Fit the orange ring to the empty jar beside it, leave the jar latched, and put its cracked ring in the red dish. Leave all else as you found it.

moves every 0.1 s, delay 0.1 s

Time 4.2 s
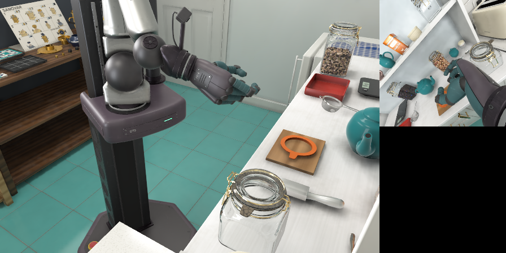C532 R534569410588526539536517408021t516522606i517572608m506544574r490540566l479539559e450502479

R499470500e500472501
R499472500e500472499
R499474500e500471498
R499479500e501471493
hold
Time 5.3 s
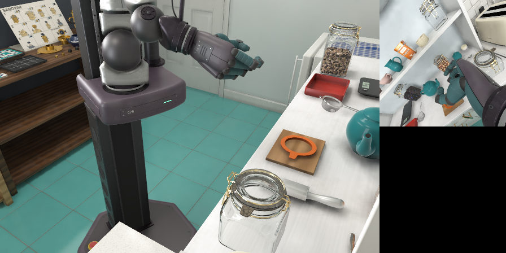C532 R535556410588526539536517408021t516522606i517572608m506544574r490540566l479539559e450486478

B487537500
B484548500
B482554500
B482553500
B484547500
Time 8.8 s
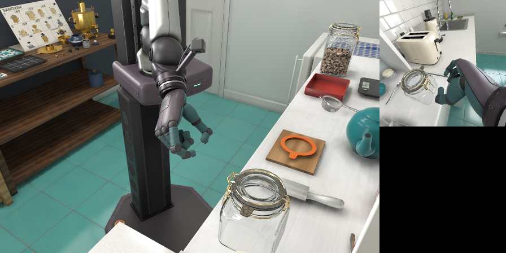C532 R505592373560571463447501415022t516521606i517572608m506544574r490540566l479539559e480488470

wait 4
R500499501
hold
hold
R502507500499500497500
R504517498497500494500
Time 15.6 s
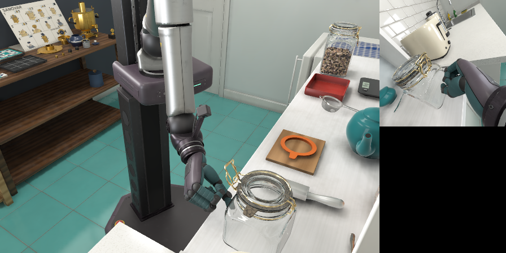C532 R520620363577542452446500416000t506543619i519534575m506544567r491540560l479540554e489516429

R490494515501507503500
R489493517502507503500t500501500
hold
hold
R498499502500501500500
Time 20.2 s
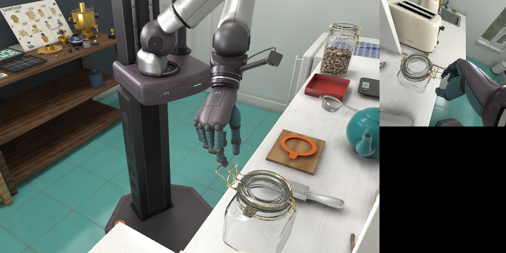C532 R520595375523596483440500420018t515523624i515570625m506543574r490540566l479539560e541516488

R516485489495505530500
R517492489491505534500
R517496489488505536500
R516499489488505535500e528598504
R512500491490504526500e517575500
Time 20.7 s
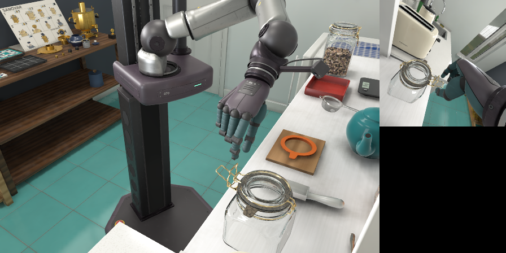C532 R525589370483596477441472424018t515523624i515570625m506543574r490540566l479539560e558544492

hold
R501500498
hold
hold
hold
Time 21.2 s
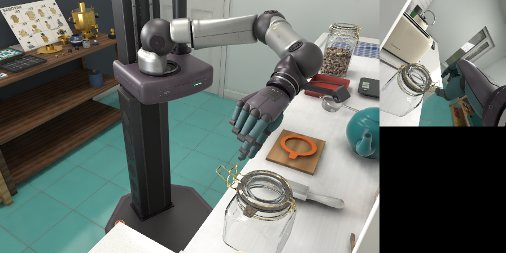C532 R527589367461587471447453429018t515523624i515570625m506543574r490540566l479539560e562563492

hold
hold
R497499500
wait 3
R495505498
R493511495500499500500
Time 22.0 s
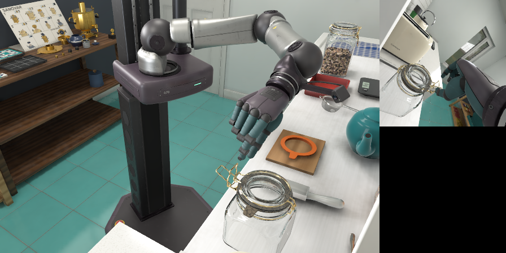C532 R527589367461587471447453429018t515523624i515570625m506543574r490540566l479539560e562562492

R490518493
R489521492
R490520493
R491517494
R493513495
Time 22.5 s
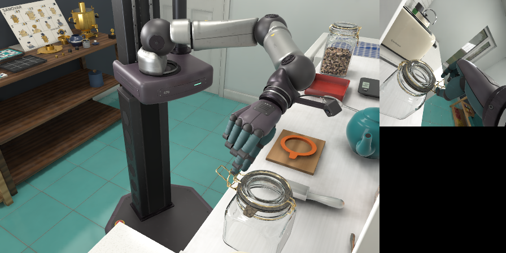C532 R524596364462587470448453429018t515523624i515570625m506543574r490540566l479539560e562565490

R495509497
R496505497
R496502497
R496500497
R496499497
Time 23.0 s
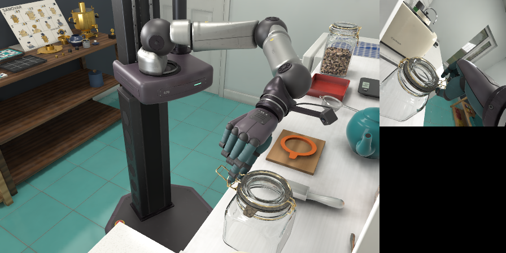C532 R522599363462587470448453429018t515523624i515570625m506543574r490540566l479539560e562567488

R497497498500499500500
R497495498499498500500
R497492498498495500500
R498487499497493500500
R499482498496489500500t500503499
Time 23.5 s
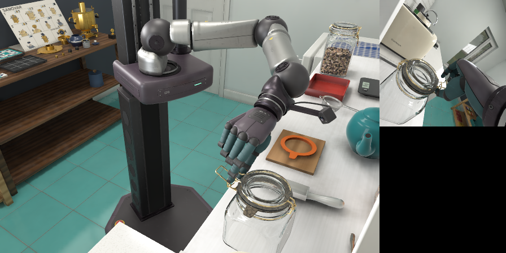C532 R522598362462587468450452428020t515521625i515570625m506543574r490540566l479539560e562566488

R501479498495485499500
R503477497494481498500t500504499
R504476496494479497500
R505477496494477496500
R506479495496477495500t500503500
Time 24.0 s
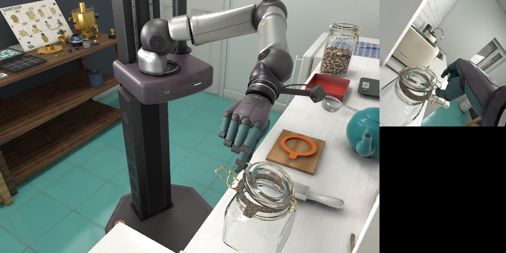C532 R524589360473585455467448421019t515523624i515570625m506543574r490540566l479539560e560554492

R507482494497476494500
R507483493499476493500
R509484492501476492500
R511484491503476492500
R514483490505476493500
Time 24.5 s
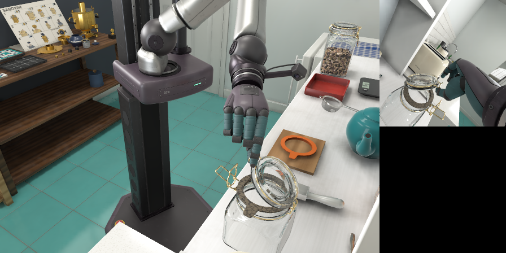C532 R527583357496586449489449415017t515524624i515570625m506543574r490540566l479539560e543517487

R515482490507477494500
R514482491507480495500
R511484492506484497500t500500501
R509488493506487498500t500499500
R509491494507489498500
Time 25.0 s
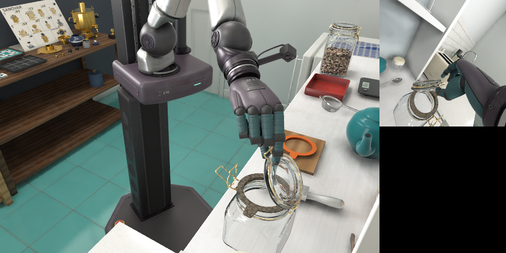C532 R534578353515590458510456411017t515524625i515570625m506543574r490540566l479539560e510495471

R509493494508490499500
R509494494509492499500t501500500
R509494493510493500500
R510494493511494500500
R513494490515494500500t501500500e467511469
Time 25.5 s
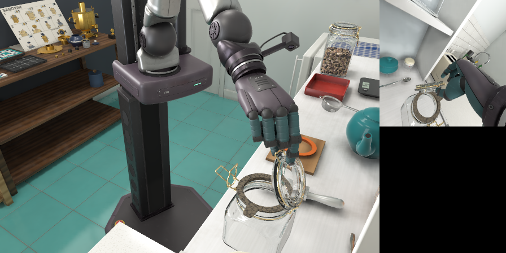C532 R538576351520594471521467408018t515523624i515570625m506543574r490540566l479539560e493492462

R516494487519495500500
R519495484523495500500
R520496484525496500500
R521499484525498500500
R521501485525500500500
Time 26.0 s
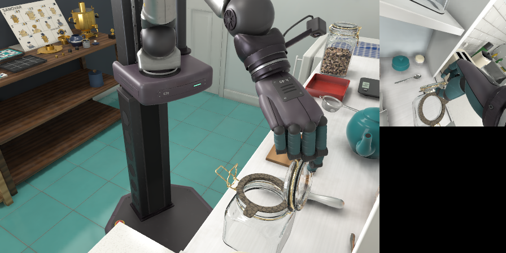C532 R545575346520598499527494404018t515523624i515570625m506543574r490540566l479539560e484498448

R521503486523504499500
R519505487521509498500
R517506489518514496500
R516507491516517494500
R515508491513519493500
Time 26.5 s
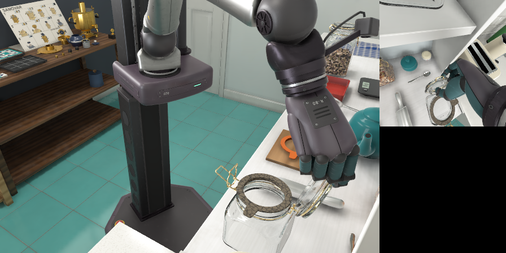C532 R553576341525593526518522404019t515523624i515571625m506543574r490540566l479539560e490512433

R514509492511521493500
R514510492508522493500
R513511493505523493500
R513512493502524493500
R513513494500524494500i500499500
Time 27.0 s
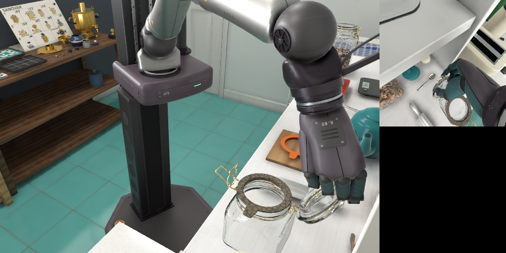C532 R559580337542586528493534406019t515523624i515571625m506543574r490540566l479539560e496519428

R514516495497524495500
R514518495495524497500
R512518497494521498500
R510516497494517499500i500498500
R506513498496512500500
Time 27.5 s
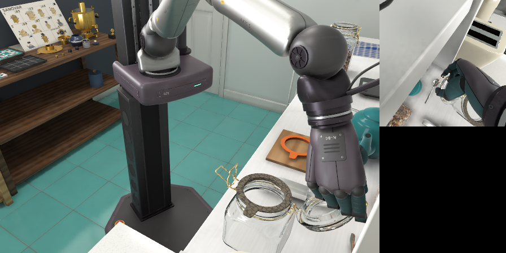C532 R565587334553584509465531412019t515523624i515571625m506543574r490540566l479539560e504518432

R504510499497507500500
R502506500499504500500
hold
hold
hold
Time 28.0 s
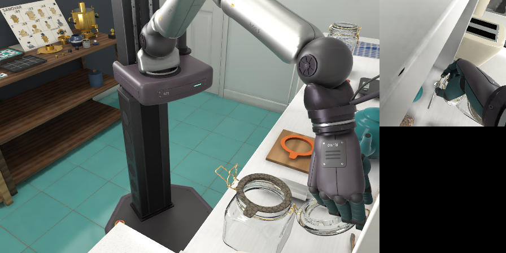C532 R567591333554584502457529414018t515523624i515570626m506543574r490540566l479539560e508519434

hold
hold
hold
R500499501i500498499
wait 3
R498499500t500494500i500505500
R497499498499500500500i500506500
R496499496i500506500
R495499495
R495496496
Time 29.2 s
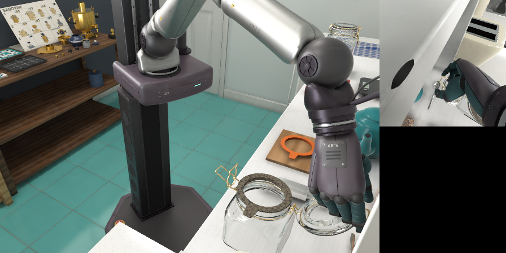C532 R567591332554584501457528414026t515518624i515576625m506543574r490540566l479539560e508519433

R494492498
R492482503
R487473508499501502500i500499500
R473471514495503506500
R459475519491506511500
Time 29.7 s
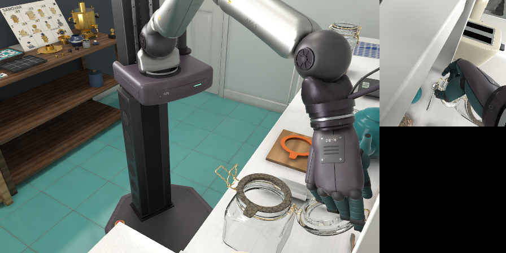C532 R564587332553585501457528414027t515518624i515577625m506543574r490540566l479539560e507517434

R446483522487509515500
R439488523484511517500
R436492523483511518500e510473549
R437495522483511519500
R443506520485510517500
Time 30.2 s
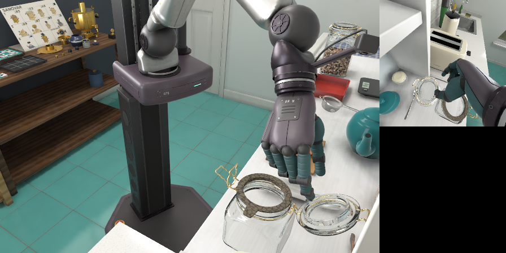C532 R544580339535592481444504417027t515518624i515576625m506543574r490540566l479539560e508503452

R453518516488509514500
R469532511492506509500
R483538506
R492531503
hold
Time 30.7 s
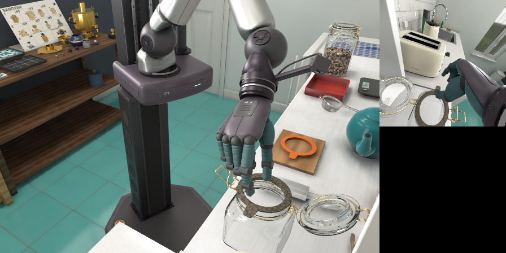C532 R527588344516592464437482425027t515518624i515576625m506543574r490540566l479539560e518504462

R498506501
hold
hold
hold
R499502500
R499505500
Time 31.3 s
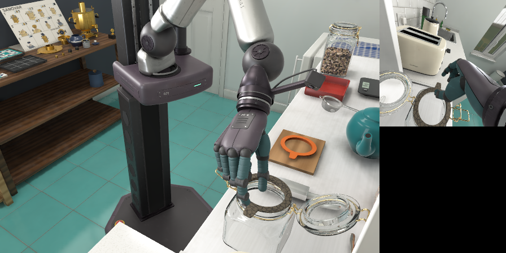C532 R526592345515592464437481425027t515518624i515576625m506543574r490540566l479539560e521506461

R499509500
R499513501
R498515501500499501500
R498516501
R498513500
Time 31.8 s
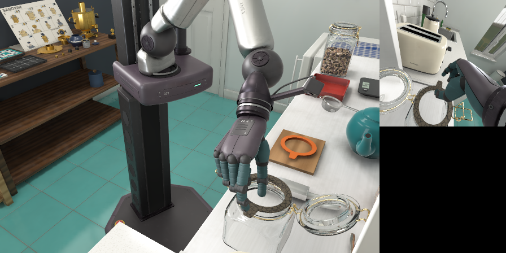C532 R526596345515592464437481425027t515518624i515576625m506543574r490540566l479539560e524508460

R499510500
R499506500
hold
hold
hold
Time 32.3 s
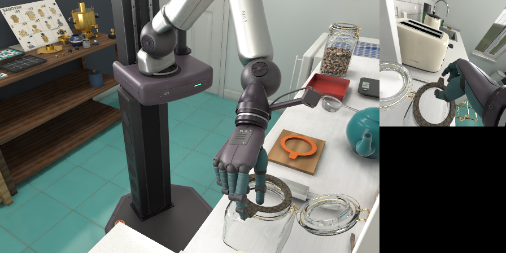C532 R526600345515592464438480424027t515518624i515576625m506543574r490540566l479539560e526510459

Rt500505500i500496500
hold
Ri500496500
Rt500504500i500496500
Rt500504500
Ri500496500
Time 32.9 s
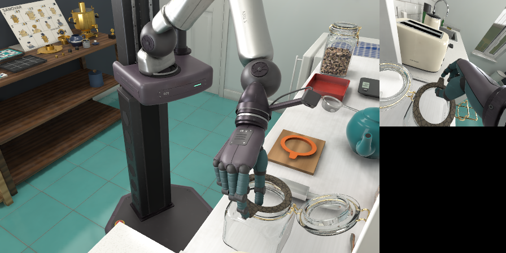C532 R526600345515592464438480424020t516523624i515572625m506543574r490540566l479539560e526511459

Rt500504500i500496500
Rt500504500
Rt499501500i500499500
Rt500504499i501496499m500500499r500500499l500500499
Rt500506498i501494498m500500497r500500497l500500497
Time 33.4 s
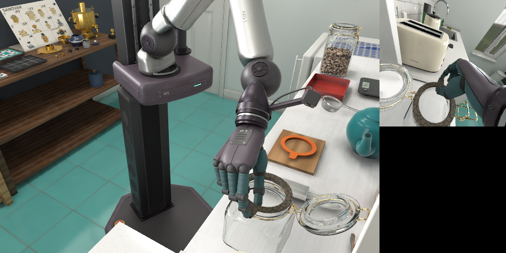C532 R526600345515592464438480424014t516527625i515568625m506543574r490540566l479539560e526510460

Rt500507498l501500497
Rt500507498i500493499m500500497r500500497
Rm500500497r500500497l501501498
Rm500500497l501500498
Rm500500497r500500497l500500498
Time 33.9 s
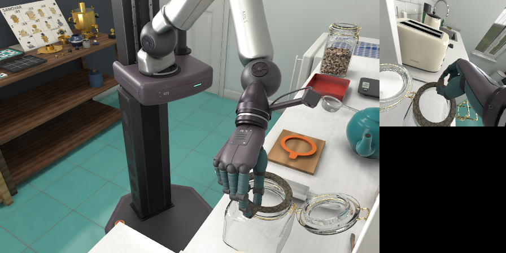C532 R526600345515592464438480424011t515529624i515566625m506543570r490540562l479539556e526510460

Rm500500497r500500497l500500498
hold
Rm500500497r500501497l500501498
R498500500
hold
Rm500501498r499501499l500501499
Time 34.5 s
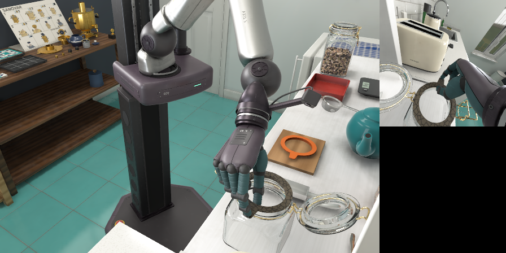C532 R526600345515592464438480424011t515528624i515566625m507543565r490541557l479541552e526510460

hold
hold
R498498500m500501499r500502499
R498495500
R498491500
R500486503
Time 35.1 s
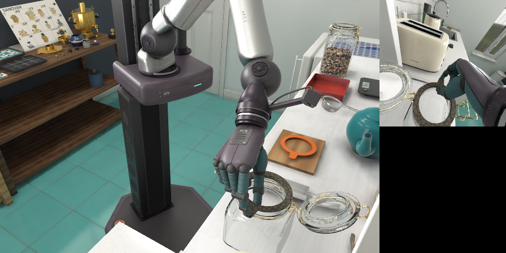C532 R526600345515592464438480424012t515528624i515565625m507545562r490543556l478541551e526510460

R509479517499498499500
R520475534499496500500t501508499i501493498e491479532
R530478552499494500500e495478545
R537487563499493500500e499482551
R540496568499493500500
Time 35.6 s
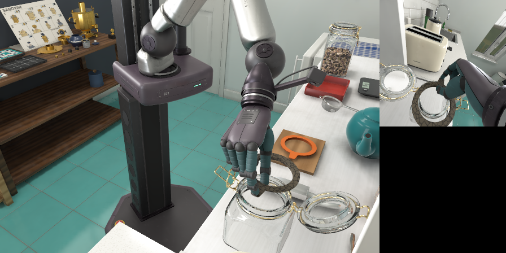C532 R531592353516592463440480423012t516529624i515566625m507545562r490543556l478541551e523504468

R542501570499493500500
R542503571499493500500
R542504571499492500500
R541505571499492501500t499507499i502491498
R541506571500493501500e494497542
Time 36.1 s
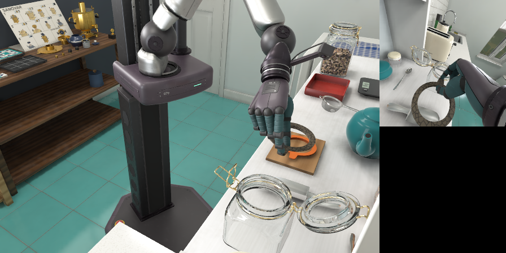C532 R549592380520591464448478417011t516529624i515566625m507545562r490543556l478541551e525501490

R542507571500493500500e492498538
R542507571499493500500e492499535
R541507571499493500500e493501534
R541506571499492500500
R542507571499492500500
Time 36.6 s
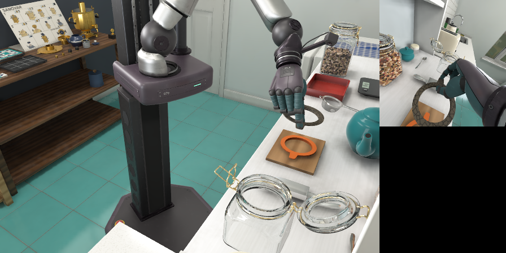C532 R567595408523591464457477413012t515529625i516566625m507545562r490543556l478541551e523500507

R542507571499492500500
R542507571499493500500
R542507571500493500500
R542506571500493500500
R542507571499493500500
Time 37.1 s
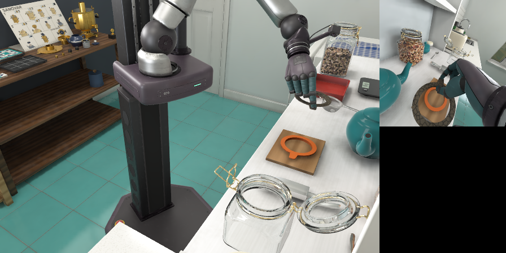C532 R585598437526590465466475409012t515529625i516566625m507545562r490543556l478541551e522503519

R542507571499492500500
R542507571499492501500
R542507571499492501500
R542506571499493500500e512520519
R542507571500493500500
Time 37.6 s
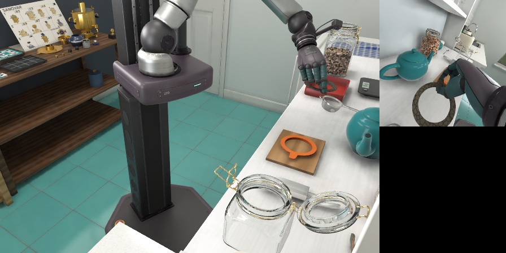C532 R603600465529590467476473407012t515529625i516566625m507545562r490543556l478541551e524509529

R541507570500493500500
R540509568500493500500
R539511566499494500500
R537515562499495500500
R535519559500496500500
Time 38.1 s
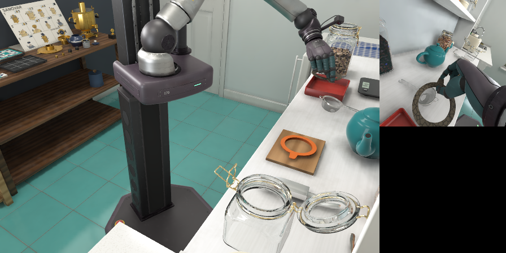C532 R620604493531590469485472405012t515529625i516566625m507545562r490543556l478541551e531519536

R532522554
R529524549
R524522540
R518518531
R511511519
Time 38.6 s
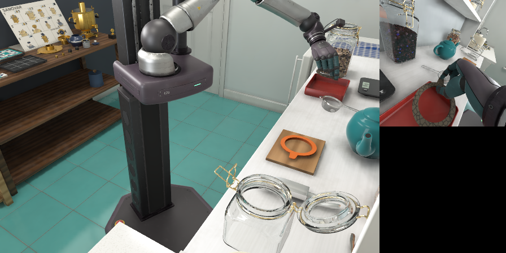C532 R634612514532590469488472405012t515529625i516566625m507545562r490543556l478541551e539537542

R505505509
R501502503
hold
hold
hold
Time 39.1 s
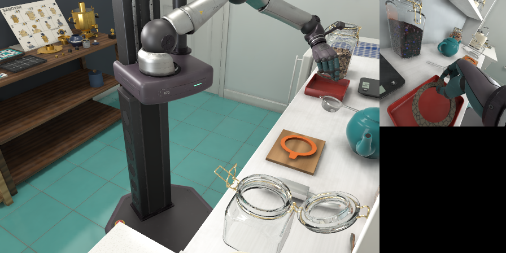C532 R637616519532590470488472405012t515529625i516566625m507545562r490543556l478541551e542543542

hold
hold
R499498499
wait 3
R500503500500501499500
R500508500
R500516501500502498500
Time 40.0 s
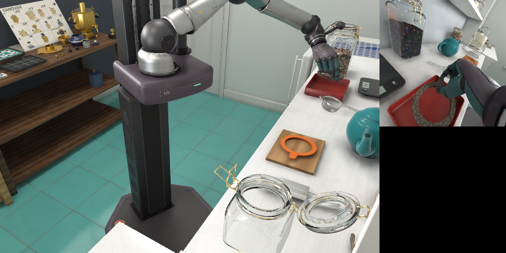C532 R637616519532590470487472405012t515529625i516566625m507545562r490543556l478541551e542543542

R499522502501503498500
R499525502501504497500
R499525502501504497500
R500522502t501507498i500492498
R499517501501502498500
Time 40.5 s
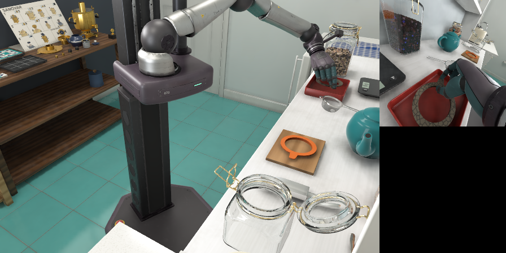C532 R637625520534589469482473405012t515529625i516566625m507545562r490543556l478541551e544549543

R499511501501501499500
R499507500
R499503500
hold
hold
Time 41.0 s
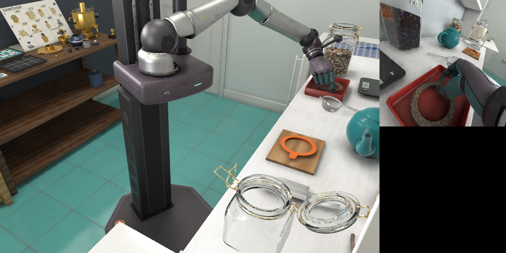C532 R638629520534589469481474405011t516529624i515566625m507545562r490543556l478541551e545553543

hold
Rt500503499i501496499
Rt499500500i500501500
Rt500498500i500502500
Rt500496500i500504500
Rt500490500i500510500m500499503r500499502l500499502
Ri500507500m500499506r500497503l500499504
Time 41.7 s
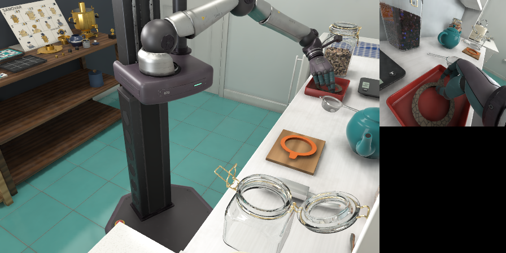C532 R638629520534589469481474405014t516527624i515568625m507545562r490543556l478541551e545553543

Rt499492500m500500507r500499505l500499503
Rt499494500m500500506r500499503l501498503
Rt498495500m500500505l501498503
Rt498495500m500499504r500499505l501499503
Rt498495500m500499503
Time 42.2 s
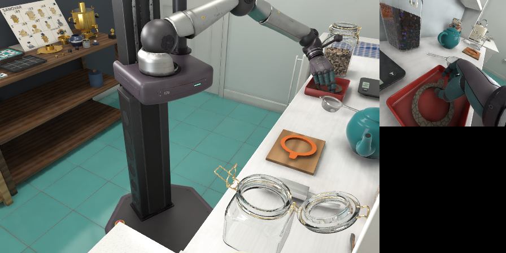C532 R638629520534589469481474405025t516520624i515575625m507544571r490541561l478539556e545553543

Rt498495501r500500504l501500502
Rt498495501l500500502
R499498500
R499495500
R499491500t497495500
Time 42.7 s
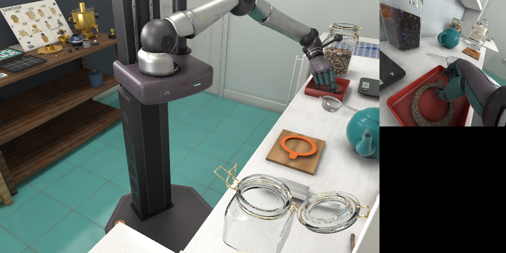C532 R638628520534589469481474405026t515518625i515575625m507543574r490540566l478539560e545553543

R498483500t498497500
R498473499t500502500
R498465499t501504500
R499459499t502504500
R499458499
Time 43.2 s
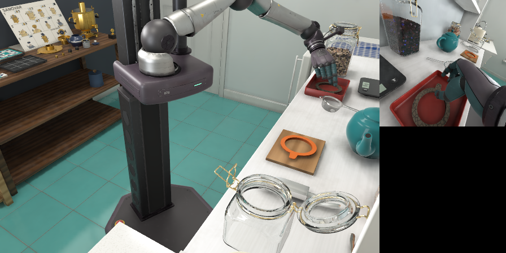C532 R638620520534589469481474405027t514517625i515575625m507543574r490540566l478539560e544548543

R499460499
R499469499
hold
R499491500
hold
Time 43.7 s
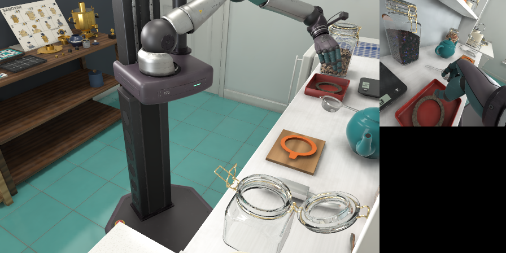C532 R638607520534589469481474405026t515518625i515575625m507543574r490540566l478539560e541541542

hold
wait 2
Rt500497500i500505501
Rt500488501i500515501
Rt500477500i500522500
Rt500475498i500522498
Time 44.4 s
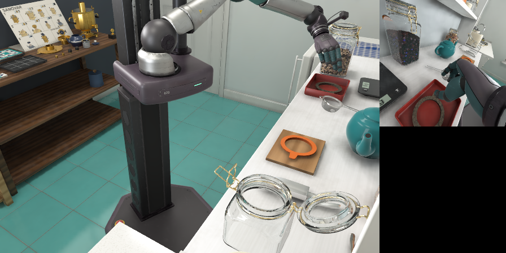C532 R638607520534589469481474405033t515515625i515581626m507543574r490540566l478539560e541541542

Rt500481497i500516497
Rt500490498
hold
hold
hold
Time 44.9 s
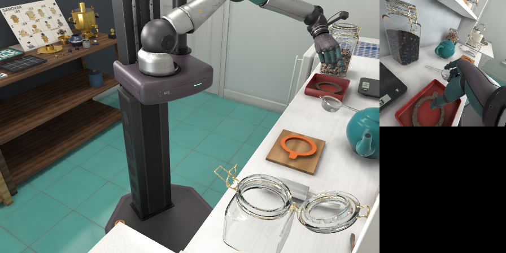C532 R638607520534589469481474405071t515488623i515605624m507543574r490540566l478539560e541541542

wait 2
R491500487501501500500t500504501i500493501
R482501472502503499500t500511501i500483498
R470501451504505499500t500515501i500484497
R460502436506507499500t500513498i500485488
R453503426507508499500t500511492i501487485e483452476
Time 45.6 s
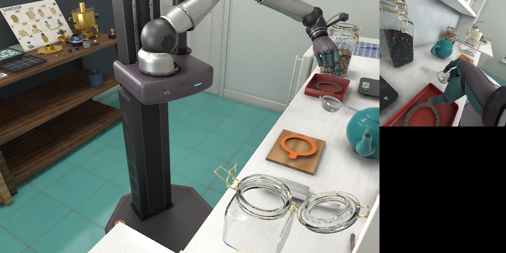C532 R632607511534589470478477405050t515501624i515588622m507543574r490540566l478539560e539535541

R450503421508509499500t500512484
R449504420508509499500t501510485i501497494
R449504420508509500500t500506495i500500499
R449504420507509500500t500509498i501492497m500500498r500500498l501501498
R449504421507509499500t499500500i500497499m499500500r500499500l501500500
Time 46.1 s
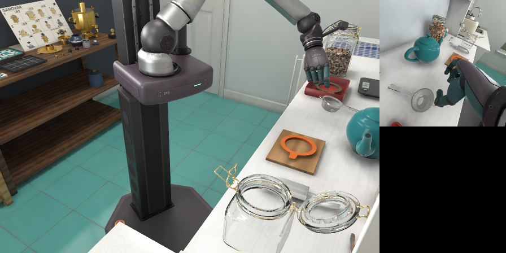C532 R612609480532592476467487407029t516516610i516577608m507543574r490540566l478539560e532516530

R449503420507509499500t500505498i501494499m500500498r500500498l500500498
R449504421507509499500t500498497i499505501m500500501r500500501l500500501
R450505422507509499500
R452508425506508499500i499505501
R455512430505507500500
